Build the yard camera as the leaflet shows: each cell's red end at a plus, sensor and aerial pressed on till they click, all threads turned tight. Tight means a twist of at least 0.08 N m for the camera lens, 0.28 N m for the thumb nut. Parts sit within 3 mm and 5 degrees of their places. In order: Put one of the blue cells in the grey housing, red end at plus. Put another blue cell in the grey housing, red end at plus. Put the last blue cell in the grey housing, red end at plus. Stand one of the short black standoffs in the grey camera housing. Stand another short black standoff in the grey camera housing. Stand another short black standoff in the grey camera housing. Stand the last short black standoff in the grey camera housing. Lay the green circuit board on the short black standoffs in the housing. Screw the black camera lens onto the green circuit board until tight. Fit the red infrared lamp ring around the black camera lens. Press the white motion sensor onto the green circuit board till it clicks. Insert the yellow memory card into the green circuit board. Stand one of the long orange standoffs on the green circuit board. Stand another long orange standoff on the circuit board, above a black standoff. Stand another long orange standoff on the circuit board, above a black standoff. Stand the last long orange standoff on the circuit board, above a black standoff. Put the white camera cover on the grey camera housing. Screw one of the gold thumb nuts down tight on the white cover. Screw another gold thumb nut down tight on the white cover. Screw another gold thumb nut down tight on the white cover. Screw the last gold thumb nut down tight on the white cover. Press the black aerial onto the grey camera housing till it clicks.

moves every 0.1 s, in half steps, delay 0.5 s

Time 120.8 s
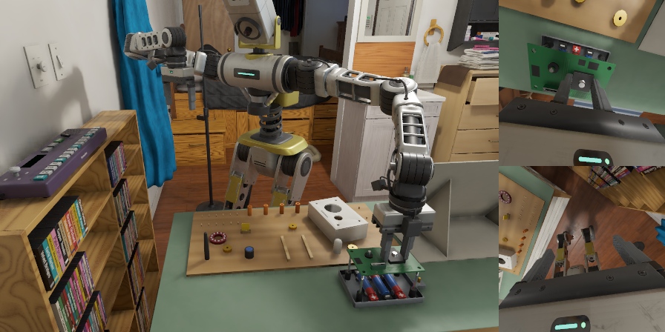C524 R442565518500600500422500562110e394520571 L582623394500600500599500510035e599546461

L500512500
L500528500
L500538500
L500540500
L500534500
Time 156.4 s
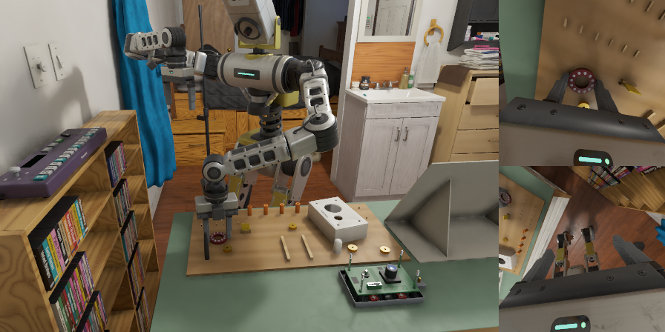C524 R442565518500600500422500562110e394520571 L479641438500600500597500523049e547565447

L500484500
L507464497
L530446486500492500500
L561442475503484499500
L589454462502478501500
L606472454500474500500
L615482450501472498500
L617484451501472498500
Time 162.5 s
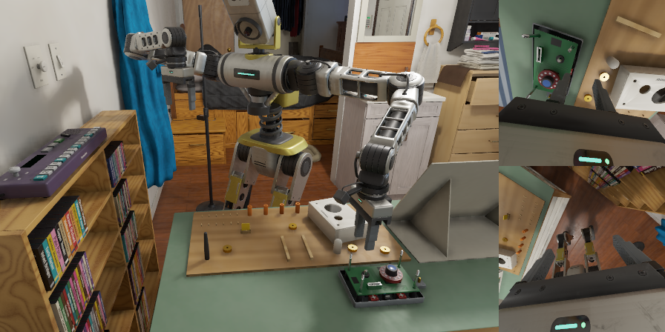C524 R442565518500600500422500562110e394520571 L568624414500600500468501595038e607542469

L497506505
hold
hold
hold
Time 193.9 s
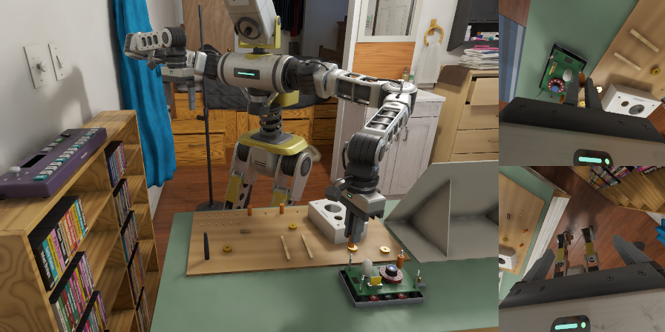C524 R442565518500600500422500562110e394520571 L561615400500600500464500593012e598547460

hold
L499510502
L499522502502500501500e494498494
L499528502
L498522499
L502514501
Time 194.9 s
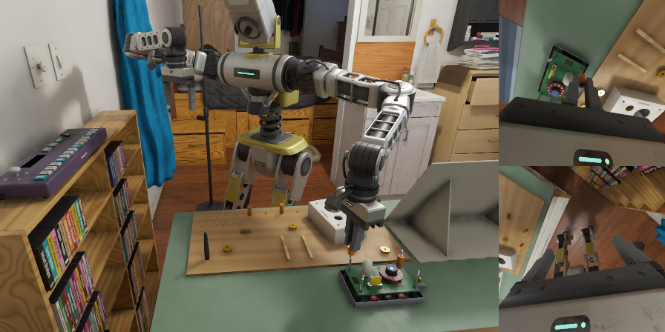C524 R442565518500600500422500562110e394520571 L560620400500600501465499594012e597548460

L500528500
L500538500
L500540500
L500532500
L500524500
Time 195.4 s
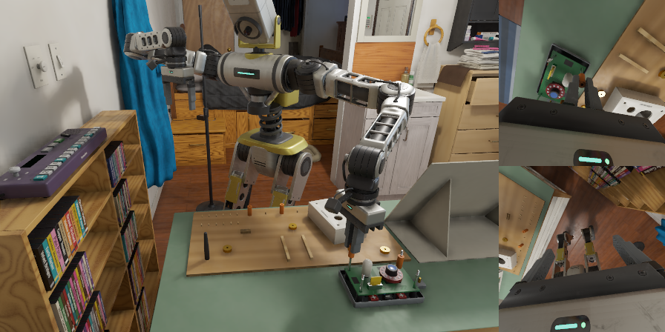C524 R442565518500600500422500562110e394520571 L561621400499600501465499593012e597548460

L500514500
L500506500500500500510
L500502500500500500508
hold
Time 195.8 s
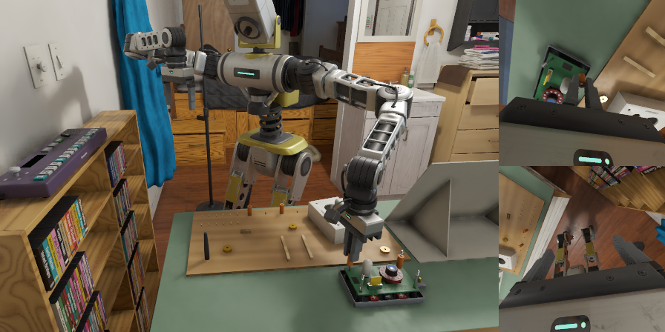C524 R442565518500600500422500562110e394520571 L561629400500600501464499593012e595551459

hold
hold
hold
L500484500
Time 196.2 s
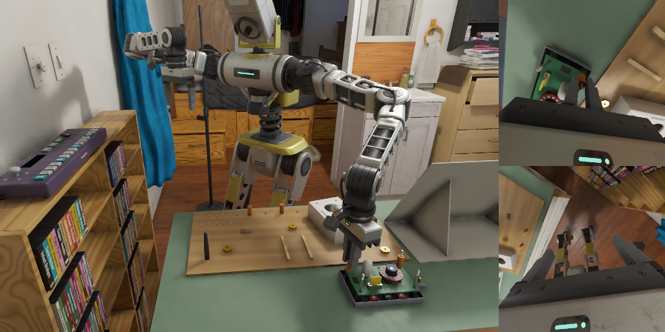C524 R442565518500600500422500562110e394520571 L561631400500600501465499593022e595551458

L499464502
L497438505
L489422514
L465438539500498500500
L441468569500496500503
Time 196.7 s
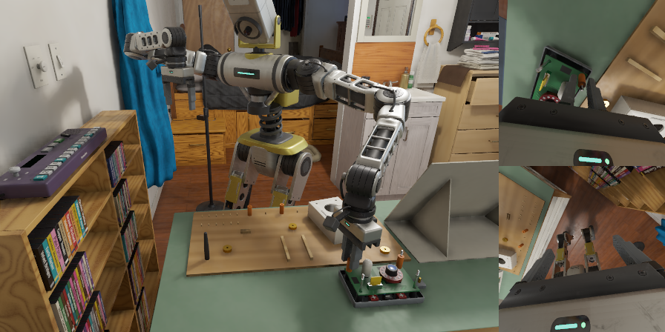C524 R442565518500600500422500562110e394520571 L560630400499600501465499594020e595551458

L426496586500496500500
L422510592500494500500
L421516594
L423516593502496501500
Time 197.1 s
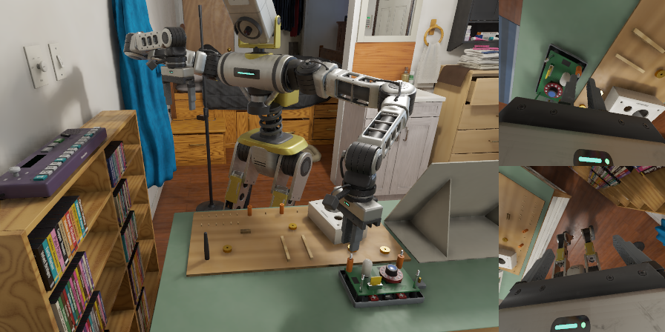C524 R442565518500600500422500562110e394520571 L557617404499600500464499593020e599546461

L423516593502494501500
L423518593501494498504
L422516592501494498500e453524470
L422516592
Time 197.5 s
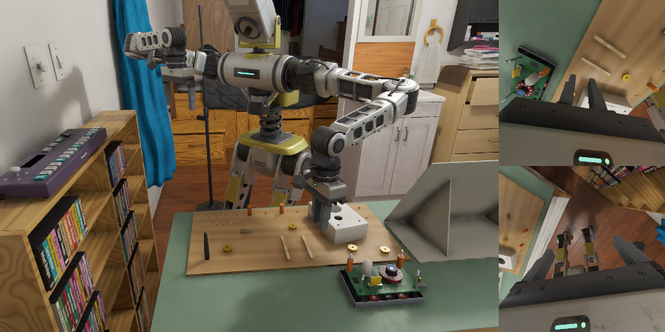C524 R442565518500600500422500562110e394520571 L541617423500600500461500592023e600546462

L422514592501496503500
L423518593502494501500
L428518587500494500500
L435522575500496500503
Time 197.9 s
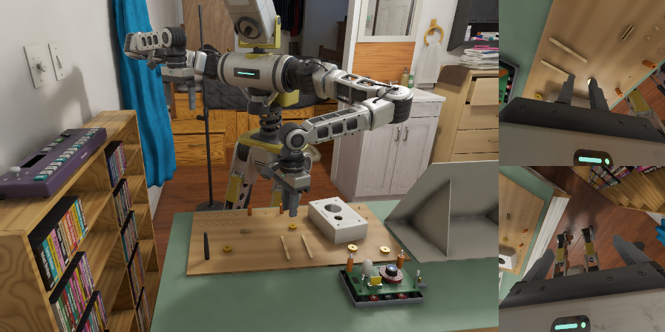C524 R442565518500600500422500562110e394520571 L524621443501600500457500590027e593551457

L455524552
L474524529500498500500
L490514512
hold
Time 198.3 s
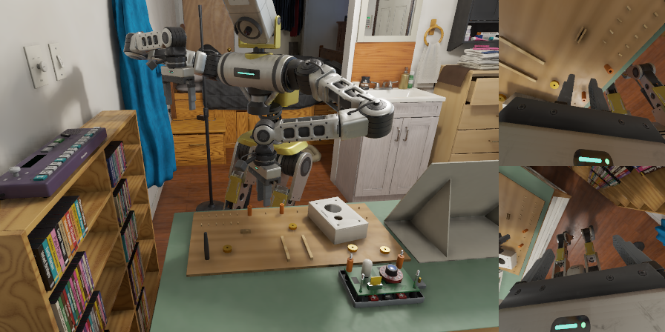C524 R442565518500600500422500562110e394520571 L507624462500600500454500589027e578560451

hold
hold
hold
L500508500
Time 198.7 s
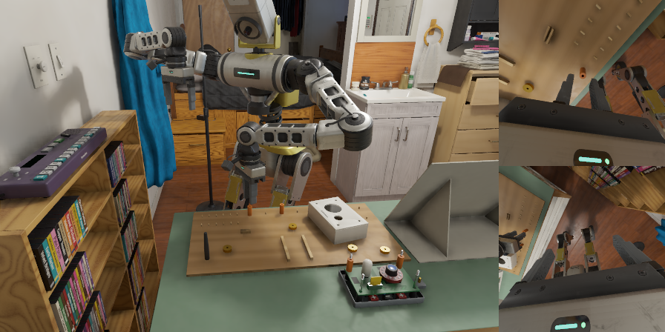C524 R442565518500600500422500562110e394520571 L501629470500600500453501588030e569566450

L500518500
L500526500
L501530498
L501526498
L500518500
L500510500
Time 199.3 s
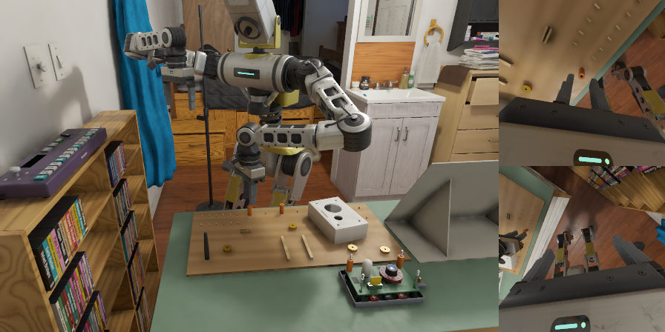C524 R442565518500600500422500562110e394520571 L501630470500600500453500588030e570567450

hold
L500502500
L500502500500500500479
hold
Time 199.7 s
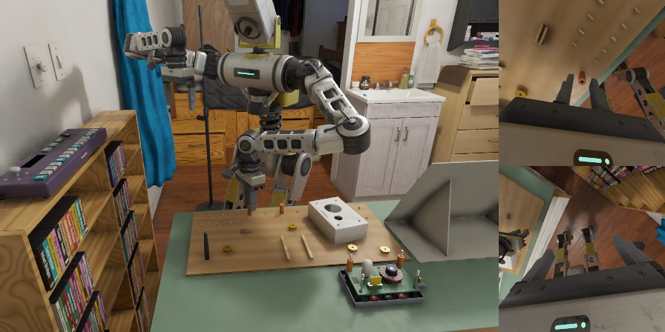C524 R442565518500600500422500562110e394520571 L501636470500600500453500588030e569569451

hold
hold
hold
L499498502500500500497
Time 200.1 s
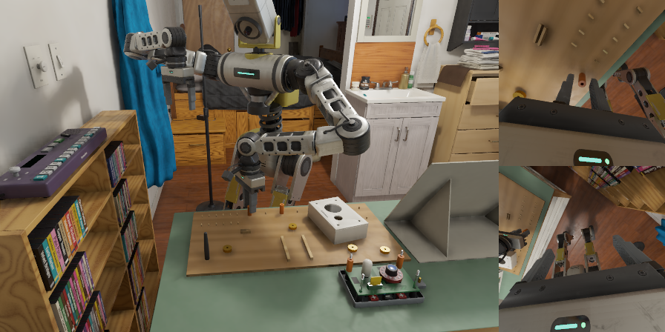C524 R442565518500600500422500562110e394520571 L501637470500600500453500588030e569569451

L499498502500500500505
hold
hold
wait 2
L501484498
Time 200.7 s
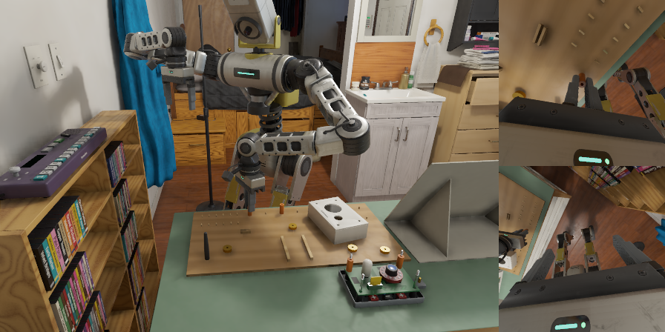C524 R442565518500600500422500562110e394520571 L501637470500600500453500588012e569569451

L503464495
L518448471
L538442444500502500500
L556454420500504500500
L568470406500504500500
L572480396500504500500
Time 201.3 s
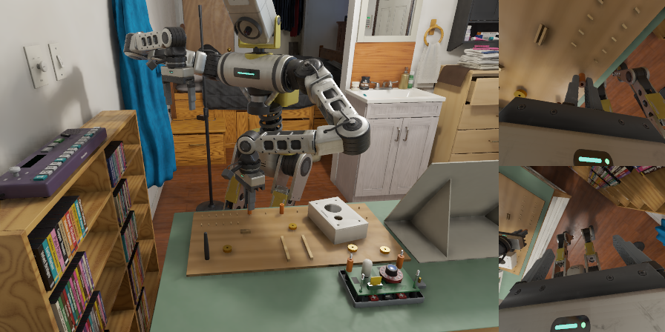C524 R442565518500600500422500562110e394520571 L501633470500600500453500588012e570567451

L573482395500504500500
L572484396500506500500
L574484396
L574484396498504499500
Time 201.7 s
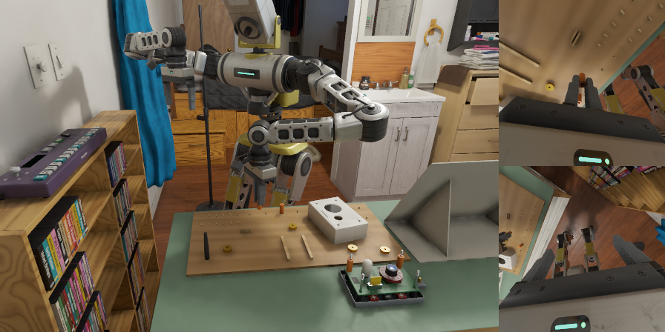C524 R442565518500600500422500562110e394520571 L512623454500600500455500589012e584557453

L573482395498506499500
L572482396
L573482397500504500500
L574484396500506500500e486494489
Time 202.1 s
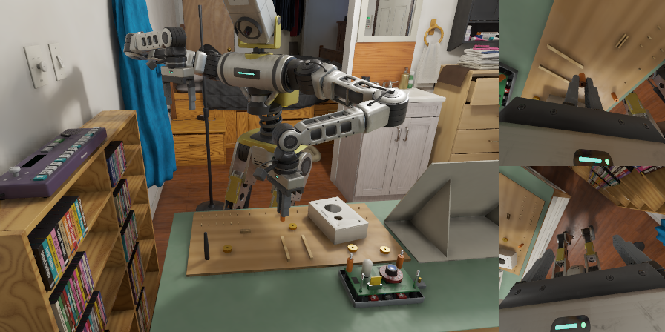C524 R442565518500600500422500562110e394520571 L528620432500600500458500591012e594550458

L572486396498506499500
L568488398498504499500
L563494410498504499500
L546504437
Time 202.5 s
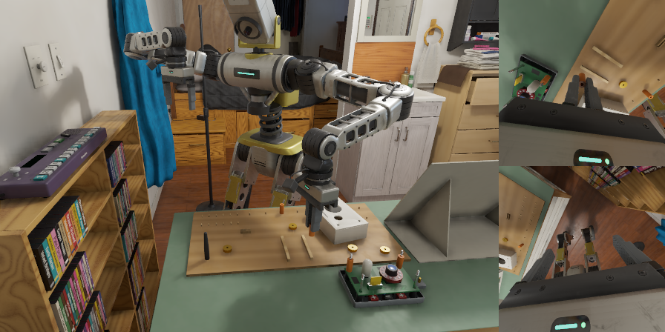C524 R442565518500600500422500562110e394520571 L544616409500600500460499592012e595549459

L527514462
L509512482499502497500
hold
hold
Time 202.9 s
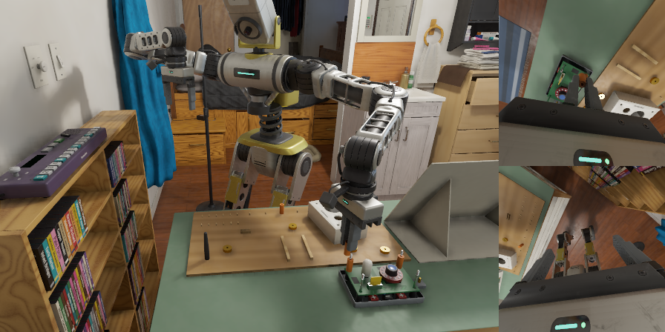C524 R442565518500600500422500562110e394520571 L559613388499600501464499593012e588549454

hold
hold
hold
hold
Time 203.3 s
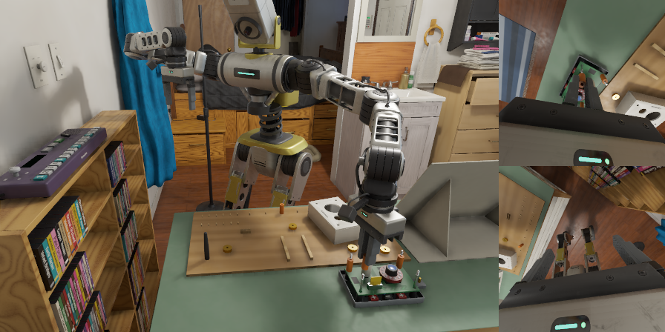C524 R442565518500600500422500562110e394520571 L562615383500600500465500594012e583551451

L502514501
L502526501
L500530500
L500524500
L500514500
hold
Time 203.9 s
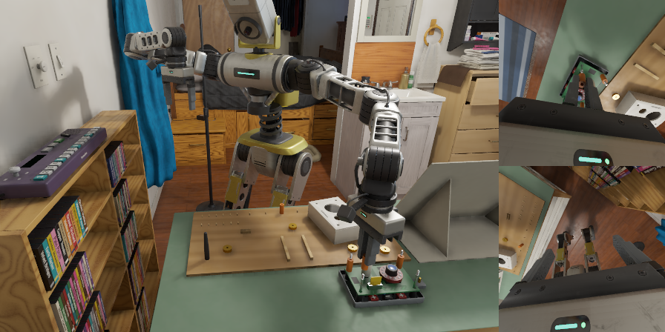C524 R442565518500600500422500562110e394520571 L563616383500600500465500594012e584551452

hold
hold
L500512500
L500526500
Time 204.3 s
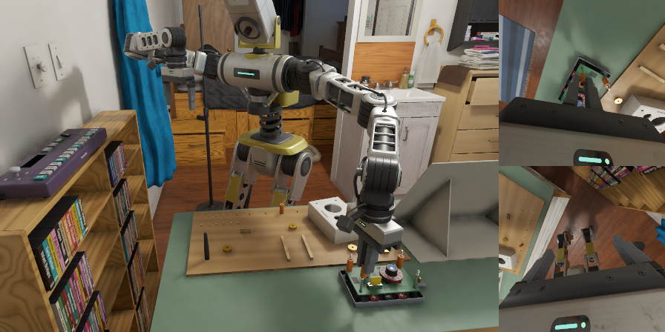C524 R442565518500600500422500562110e394520571 L563621383500600500465500594012e583553451

L500538500
L500550500
L501546498
L500524500
L502512501
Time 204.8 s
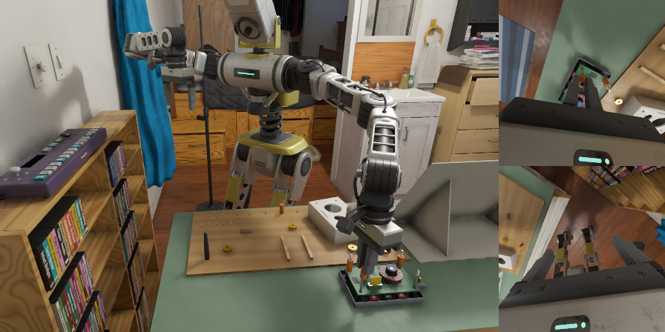C524 R442565518500600500422500562110e394520571 L563622383500600500465500594012e582554451

L500506500500500500510
L500502500500500500508
hold
hold
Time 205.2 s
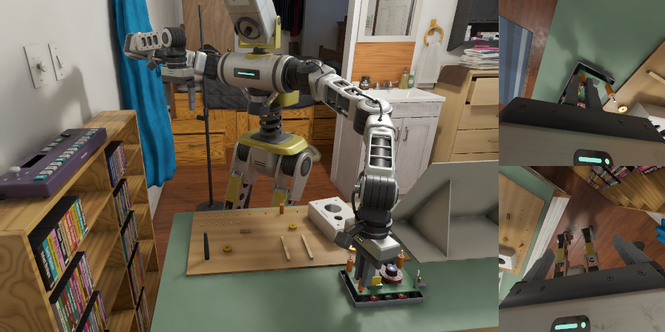C524 R442565518500600500422500562110e394520571 L563630383500600501465500594012e580557451

hold
hold
L500484500
L500462500
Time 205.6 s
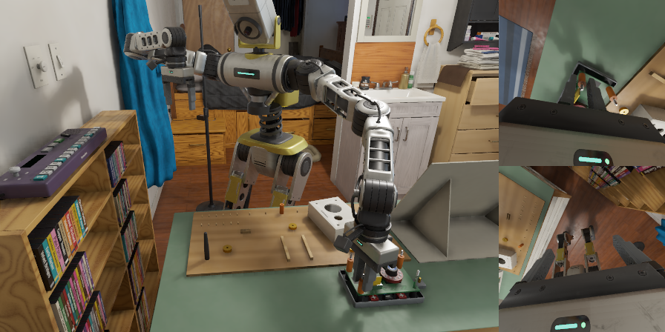C524 R442565518500600500422500562110e394520571 L563632383500600500465500594020e579557451

L497434508
L493420519
L479440551500498500500
L468472584500496500503
L461496605502494501500
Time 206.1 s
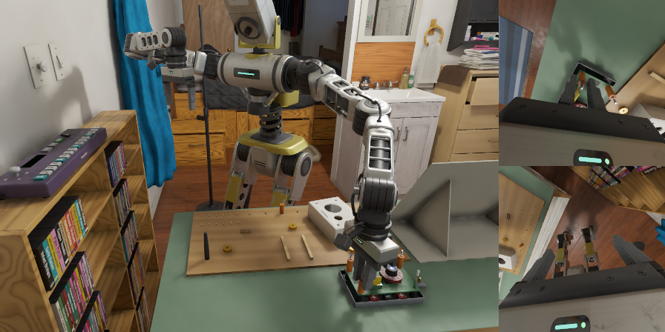C524 R442565518500600500422500562110e394520571 L563628383500600500465500594020e581556451

L455510614502494501500
L453516617502496501500
L452518619502496501500
L454518620502494501500
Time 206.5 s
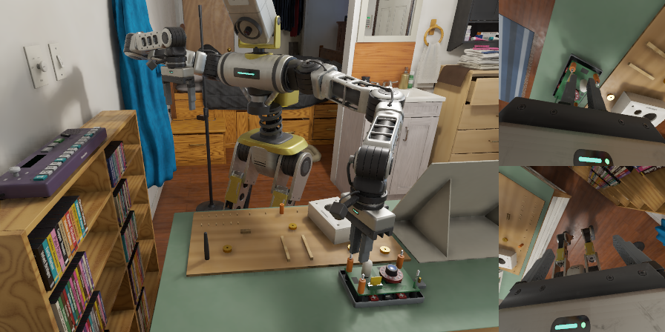C524 R442565518500600500422500562110e394520571 L558616394501600499463501593023e592549456

L452518619502494501504
L453516617502496501500
L453516617503496499500
L455516618503494499500
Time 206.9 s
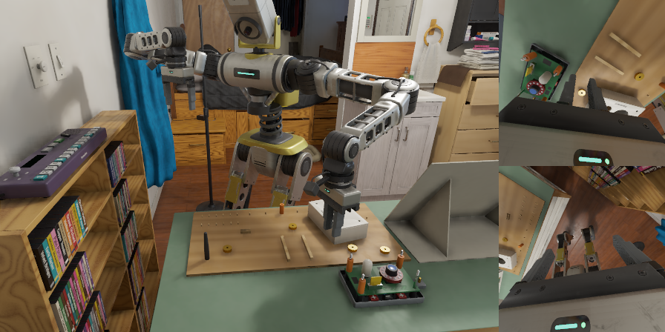C524 R442565518500600500422500562110e394520571 L549618418500600499460501592023e602545464

L453516617502494501500
L456520612
L460522603502496501503e464534475
L471524574e465530477
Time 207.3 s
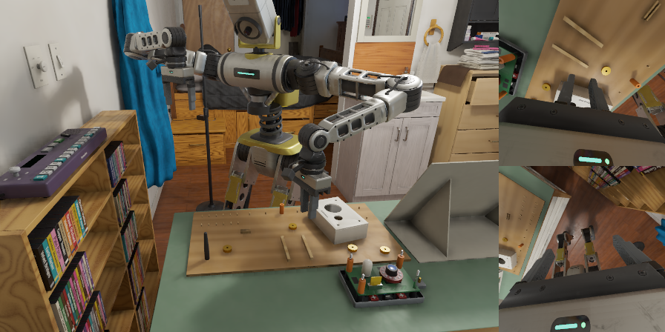C524 R442565518500600500422500562110e394520571 L539621443501600499457501590027e604545465

L482522543500498500500
L493516519
L497508505
L500502500
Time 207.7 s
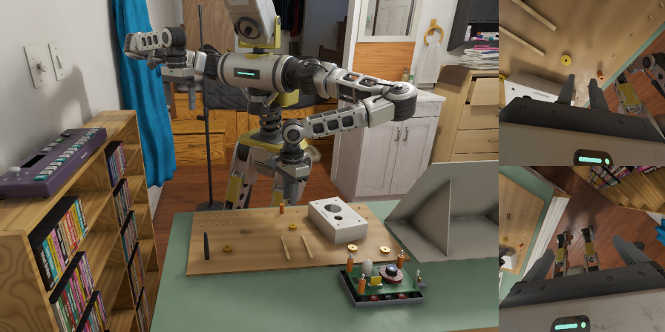C524 R442565518500600500422500562110e394520571 L529626467500600500454500589030e598551461

L500500500
hold
hold
L500508500
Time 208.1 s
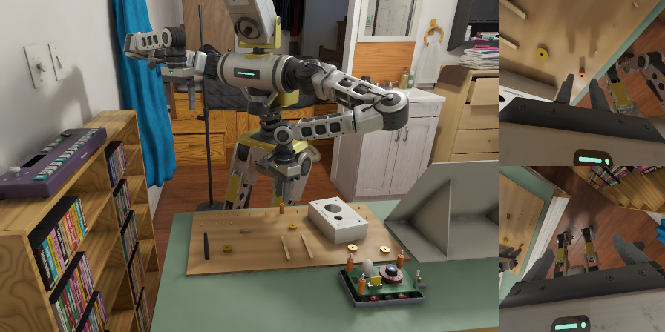C524 R442565518500600500422500562110e394520571 L527629473500600500453500588030e595554459

L498518499
L499526497
L501528498
L502526501
L500520500
L500510500
